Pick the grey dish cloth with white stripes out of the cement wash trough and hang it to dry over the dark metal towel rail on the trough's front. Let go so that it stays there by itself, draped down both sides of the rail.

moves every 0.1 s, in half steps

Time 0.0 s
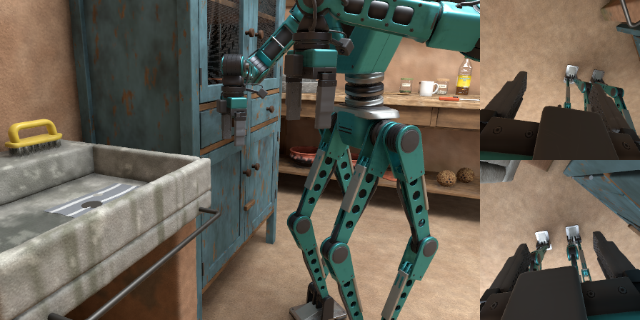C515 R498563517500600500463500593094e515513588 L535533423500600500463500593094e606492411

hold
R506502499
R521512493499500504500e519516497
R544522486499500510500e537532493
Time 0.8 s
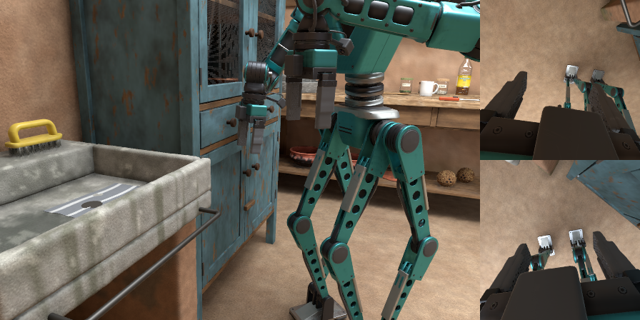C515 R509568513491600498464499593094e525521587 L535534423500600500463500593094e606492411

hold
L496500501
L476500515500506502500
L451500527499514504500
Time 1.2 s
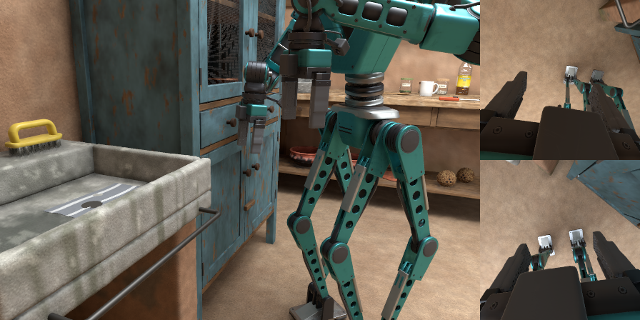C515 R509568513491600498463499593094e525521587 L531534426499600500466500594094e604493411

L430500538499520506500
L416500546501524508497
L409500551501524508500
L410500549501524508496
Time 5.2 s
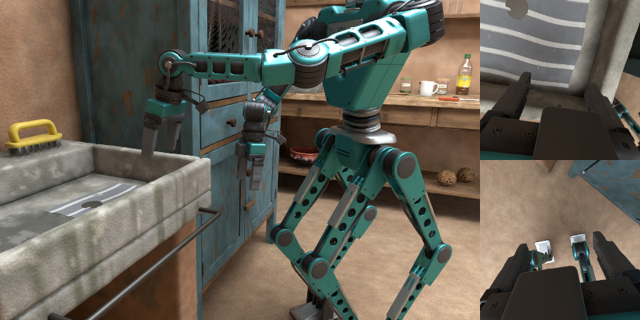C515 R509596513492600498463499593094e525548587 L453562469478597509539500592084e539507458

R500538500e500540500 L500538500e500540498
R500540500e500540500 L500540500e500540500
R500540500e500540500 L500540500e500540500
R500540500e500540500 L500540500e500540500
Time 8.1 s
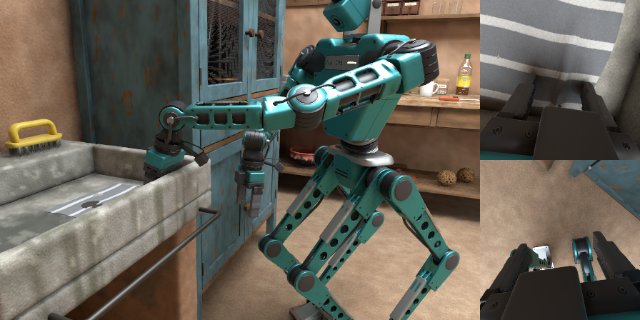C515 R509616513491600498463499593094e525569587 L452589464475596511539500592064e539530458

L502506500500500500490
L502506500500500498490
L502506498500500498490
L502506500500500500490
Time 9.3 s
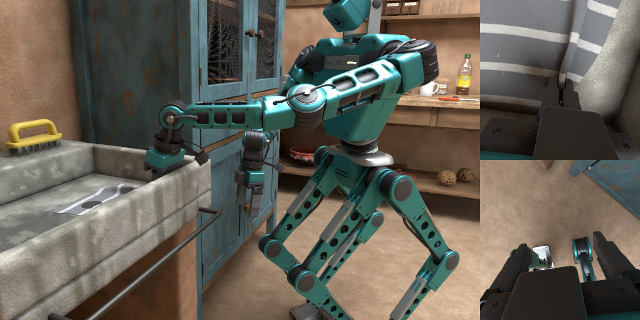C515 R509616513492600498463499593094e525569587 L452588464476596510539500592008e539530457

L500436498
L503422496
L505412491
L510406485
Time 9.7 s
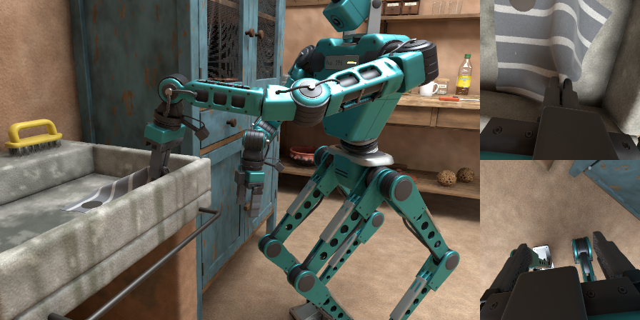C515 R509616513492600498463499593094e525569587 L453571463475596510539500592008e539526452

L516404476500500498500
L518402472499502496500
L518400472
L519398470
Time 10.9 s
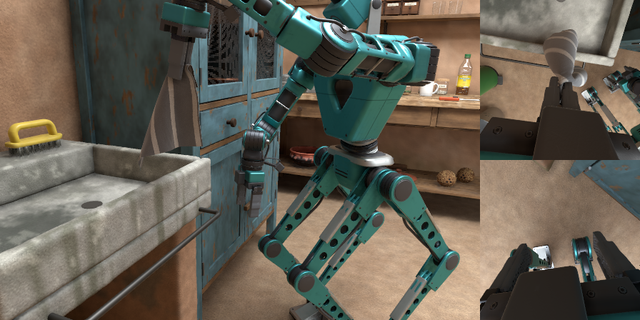C515 R509616513492600498463499593094e525569587 L473513437479597509540500592008e547499434

L573512430498498498500e573506418
L566534439e574508426
L542560460500500498500e563514445
L519578481e542528466
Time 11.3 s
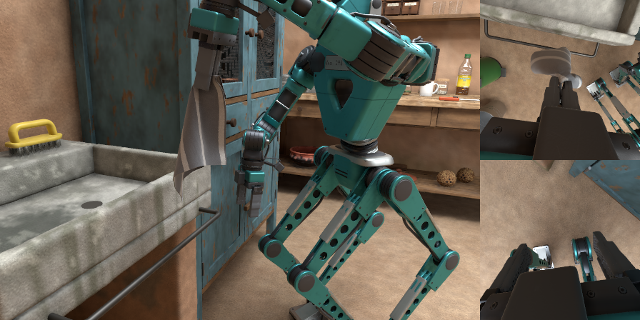C515 R509616513491600498463499593094e525569587 L486520424480598508539501592008e562501418

L505576495e523536481
L500558500
L500532502
L500512500
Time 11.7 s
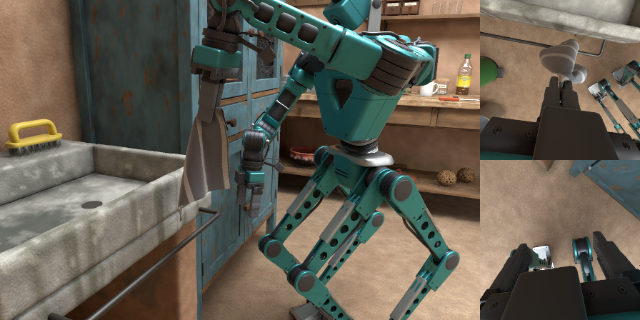C515 R509616513492600498463499593094e525569587 L487533424481598508539500592008e566507415

L500500500
hold
hold
hold
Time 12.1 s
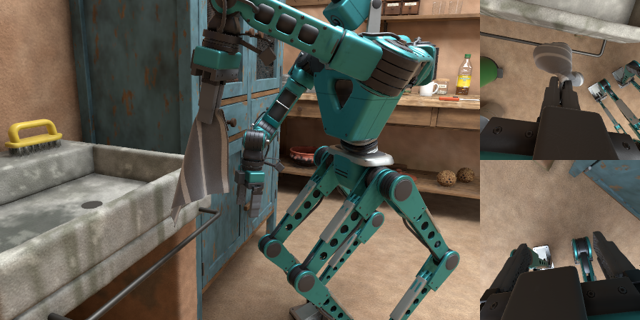C515 R509616513492600498463499593094e525569587 L487533424480598508539500592008e566507415

hold
hold
hold
hold
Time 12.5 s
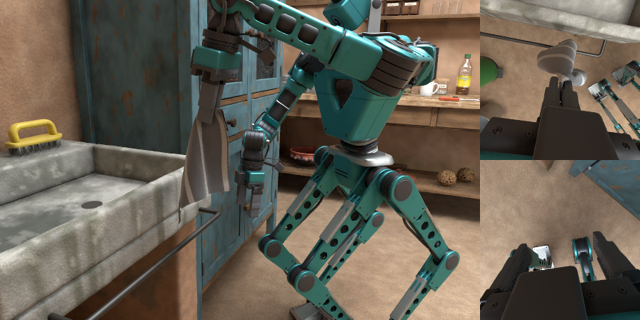C515 R509616513492600498463499593094e525569587 L487533424480598508539500592008e566507415

hold
hold
hold
hold
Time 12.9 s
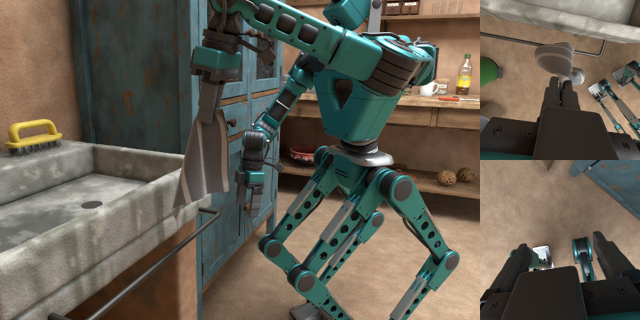C515 R509616513491600498463499593094e525569587 L487533424480598508539500592008e566507415

hold
hold
hold
hold
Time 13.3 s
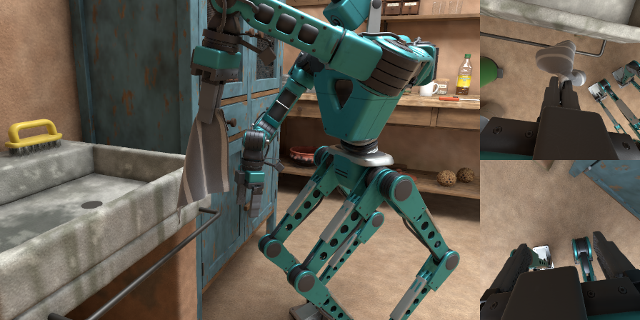C515 R509616513491600498463499593094e525569587 L487533424480598508539500592008e566507415

hold
hold
hold
hold
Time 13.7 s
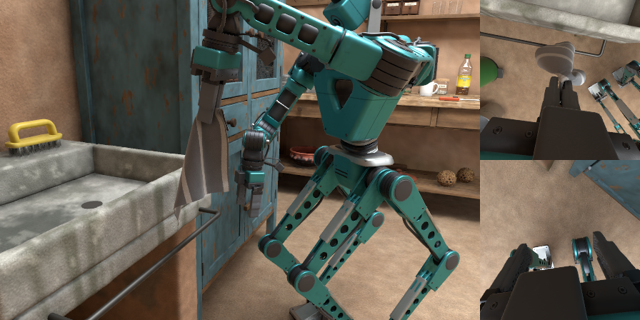C515 R509616513491600498463499593094e525569587 L487533424480598508539500592008e566507415

hold
hold
hold
hold
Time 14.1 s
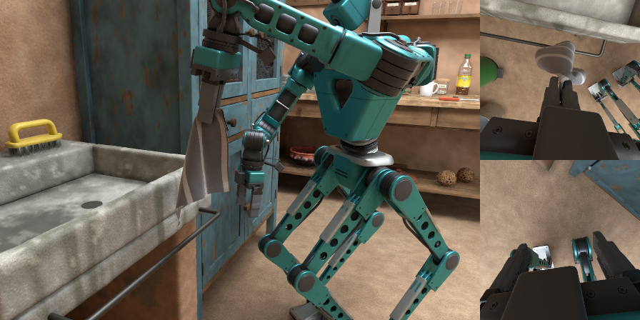C515 R509616513492600498463499593094e525569587 L487533424480598508539500592008e566507415

hold
hold
hold
hold
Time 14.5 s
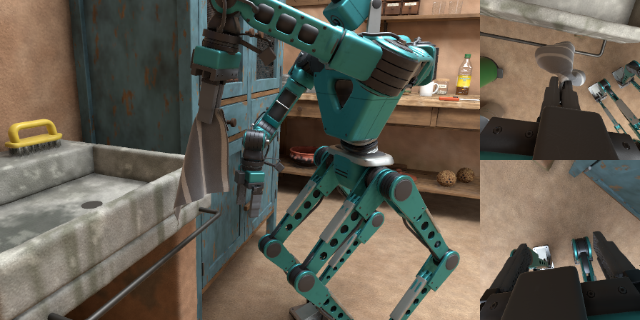C515 R509616513492600498463499593094e525569587 L487533424480598508539500592008e566507415

hold
hold
hold
hold
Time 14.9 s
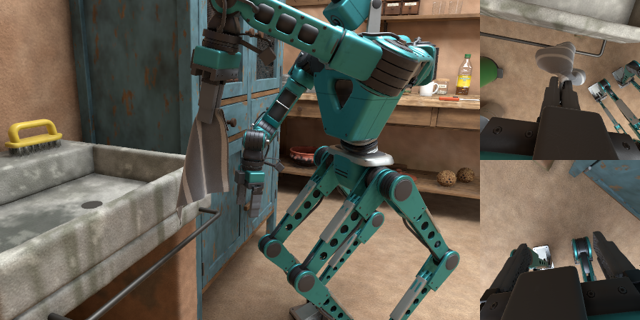C515 R509616513492600498463499593094e525569587 L487533424480598508539500592008e566507415

hold
hold
hold
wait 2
L483514506
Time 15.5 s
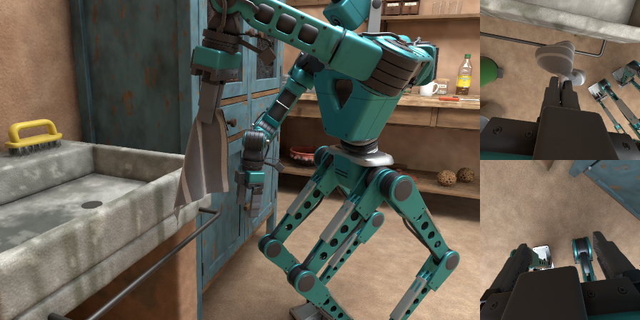C515 R509616513492600498463499593094e525569587 L487533424480598508539500592008e566507415

L466530513
L455544520
L448550523
L448558523
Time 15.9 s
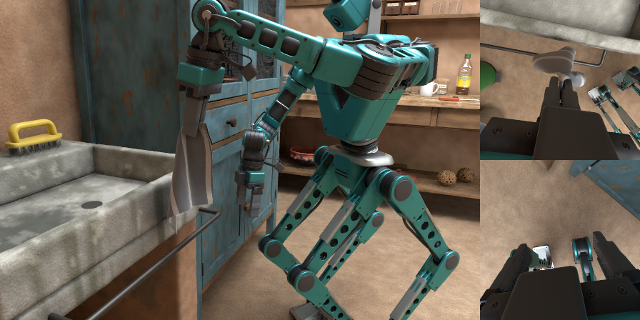C515 R509616513491600498463499593094e525569587 L477542428481598508539500592008e558510421

L455562518
L470564512
L483568508
L493570503
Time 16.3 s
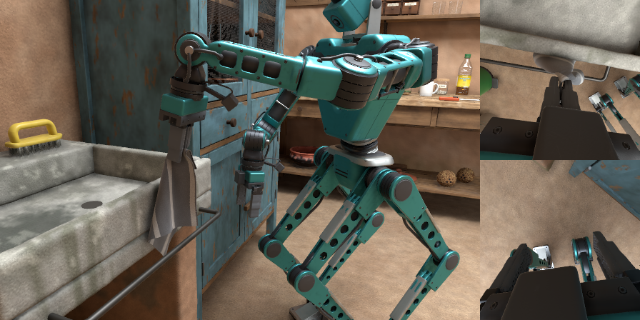C515 R509616513491600498463499593094e525569587 L470556431481598508539500592008e553515426

L500570500
L513568494
L524566489e527528482
L532562487
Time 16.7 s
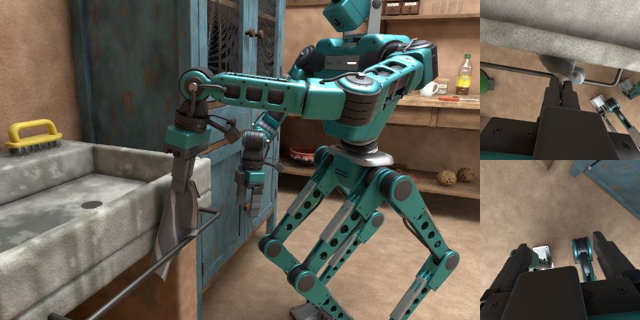C515 R509616513491600498463499593094e525569587 L473571430481598508539500592008e557522424

L537556485502500502500
L543548480505500509500
L550538479506500515500
L552536479508500517500
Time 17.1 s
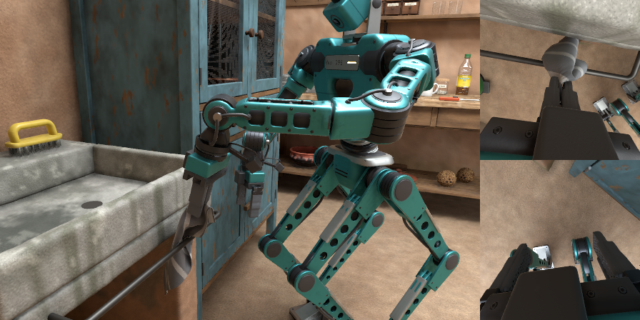C515 R509616513492600498463499593094e525569587 L482582426474596510539500592008e570529417

L547540481509500520500
L539550484509500520500
L528556486509500522500
L517558492509500522500
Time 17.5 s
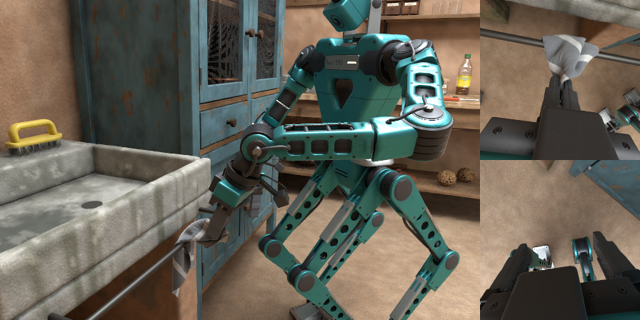C515 R509616513492600498463499593094e525569587 L491593422460590517539500592008e586535412

L507554497509500520500
L496550501507500519500
L489546504508500517500
L489540504506500513500
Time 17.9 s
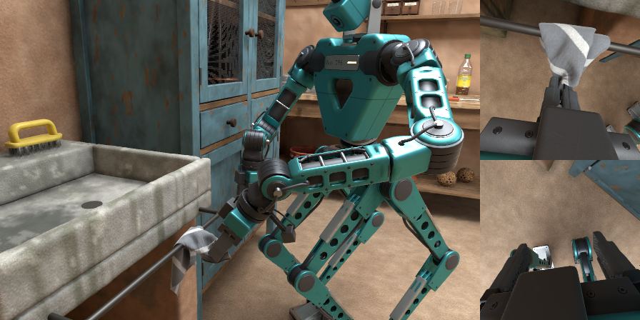C515 R509616513491600498463499593094e525569587 L491604422448582523539500592008e591542414

L491530503504500511500
L495516503e502506502
Le500498498
L500500498
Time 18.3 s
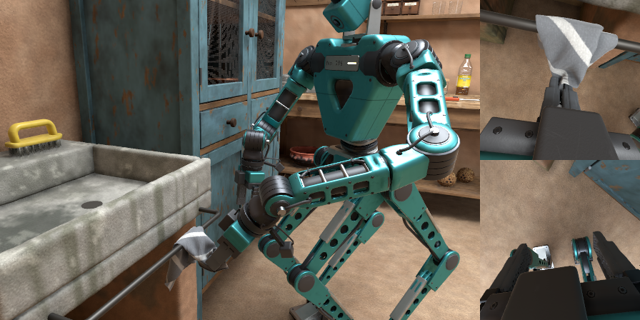C515 R509616513492600498463499593094e525569587 L489608423444579524539500592008e591544415

hold
hold
hold
L500500502500500502500
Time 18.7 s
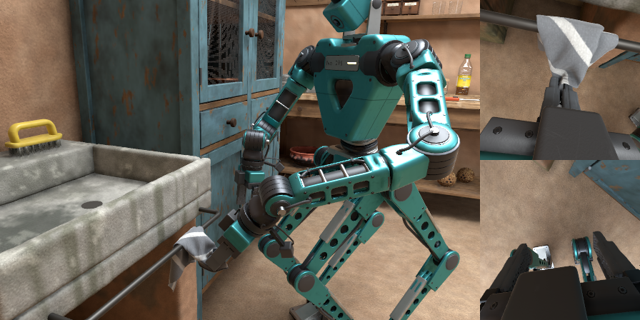C515 R509616513491600498463499593094e525569587 L490609423444579524539500592008e591544415

hold
hold
hold
hold
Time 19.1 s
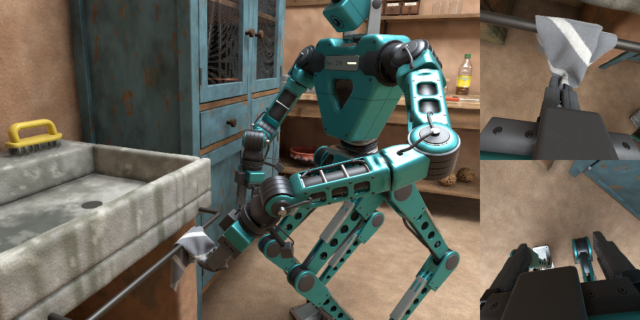C515 R509616513491600498463499593094e525569587 L489609423443579524539500592008e591544415

hold
hold
hold
hold
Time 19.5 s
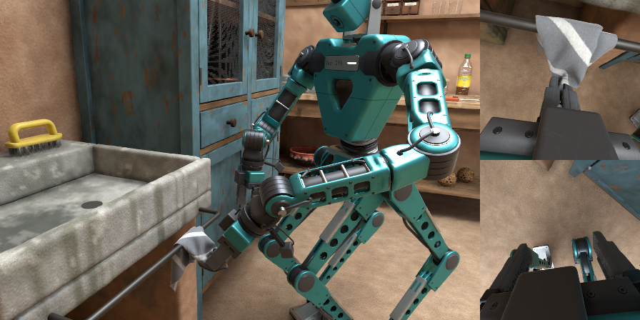C515 R509616513491600498463499593094e525569587 L489609423443579524539500592008e591544415

hold
hold
hold
hold
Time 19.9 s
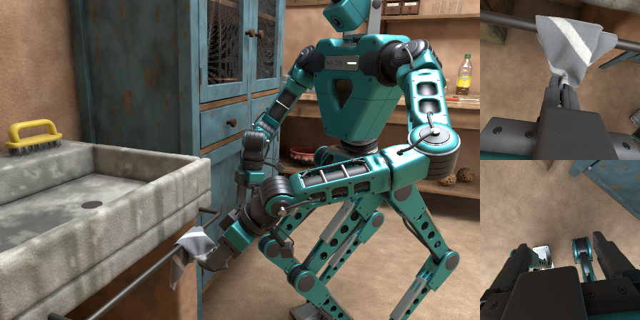C515 R509616513492600498463499593094e525569587 L489609423443579524539500592008e591544415

L500502500500500500540
L500504500500500500540
L500504500500500500540
L500502500500500500538
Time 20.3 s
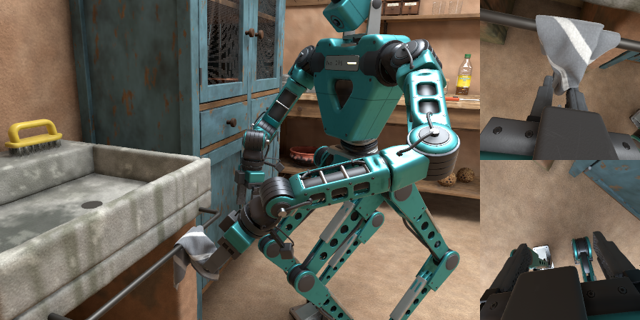C515 R509616513492600498463499593094e525569587 L489609423443579524539500592028e591545415

L500500500
hold
hold
L502496498
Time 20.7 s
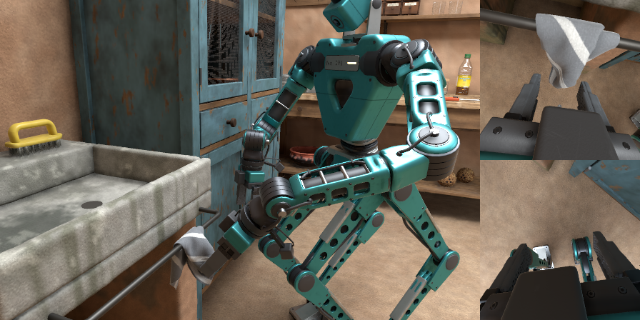C515 R509616513492600498463499593094e525569587 L489609423443579524539500592057e591545415

L517484492
L537468485
L554452478
L562444475
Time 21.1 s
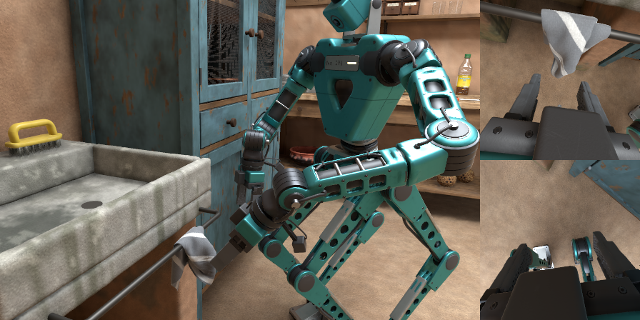C515 R509616513492600498463499593094e525569587 L497602420443579524539500592057e599540411

L565442473
L563444473
L554450478
L543462484
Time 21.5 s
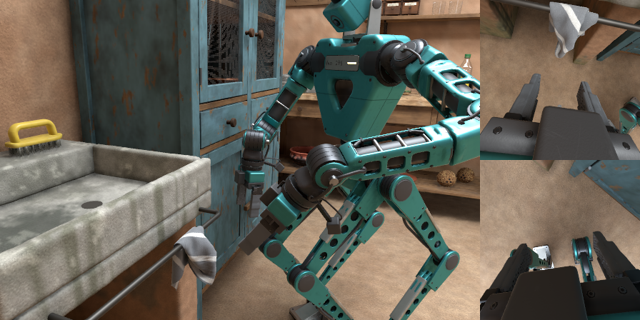C515 R509616513492600498463499593094e525569587 L510590414443579524539501592057e613530406

L524478489
hold
hold
hold
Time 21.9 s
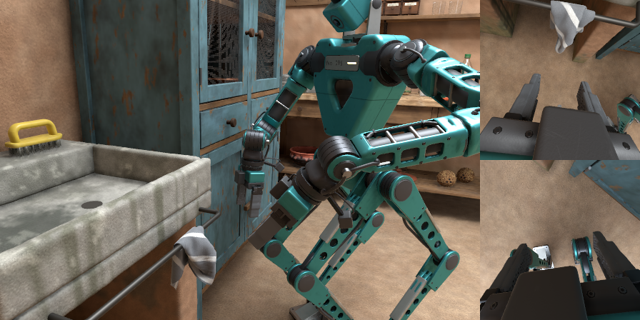C515 R509616513492600498463499593094e525569587 L513587413443579524539500592057e616527406

hold
hold
hold
hold
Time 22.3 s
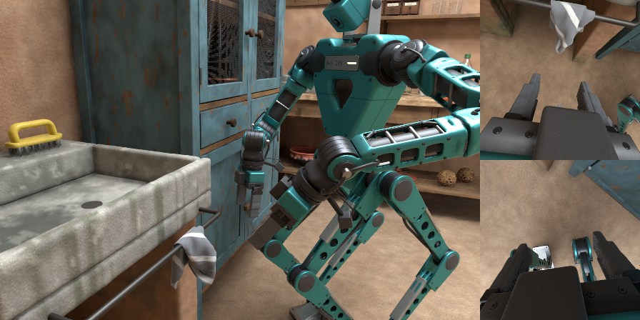C515 R509616513491600498463499593094e525569587 L513587413443579524539500592057e616527406

hold
hold
hold
hold
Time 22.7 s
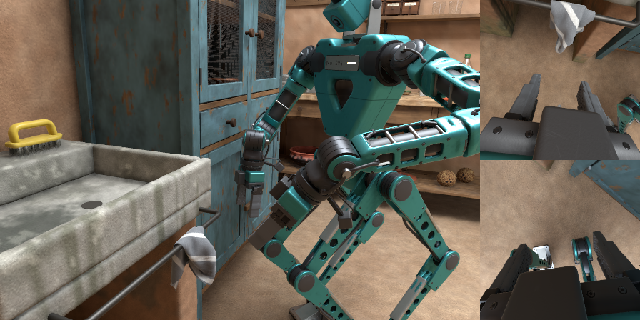C515 R509616513491600498463499593094e525569587 L513587413443579524539500592057e616527406

done
